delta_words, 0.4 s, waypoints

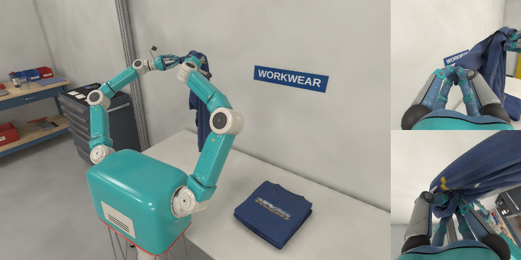R -11 263 1176, 15 1 99, -93 33 14, 7, tips 0 -19 120, 10 0 129, 0 1 126, -6 0 122. L -109 287 1333, 99 -15 -1, -10 -59 -80, 1, tips 0 6 125, 7 0 125, 0 -8 126, -7 0 126. Base. Camera 1014, -2 48 88, 100 4 0

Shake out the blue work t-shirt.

R right 0 tipaway 0 close 7t500515492i453500464m500460467r530500475 L left 5 up 20 away 2 tipaway 2 ccw 2 tipleft 4 close 1t500473480i465500469m500538467r538500467 B500500500
